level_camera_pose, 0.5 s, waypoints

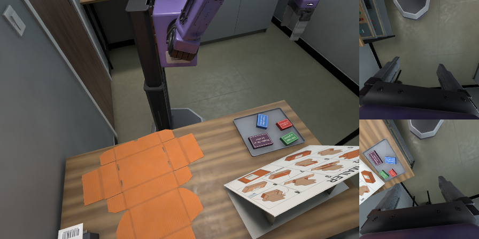R 398 394 677, 0 100 0, 1 0 100, 94. L 394 394 1032, 0 100 0, 0 0 100, 94. Base. Camera 1579, -4 82 57, 100 5 0
R599598419500600500501500600094 L599598508500600500500500600094 B500500500

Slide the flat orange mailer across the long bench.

R599599419500600500501500600094 B503500368
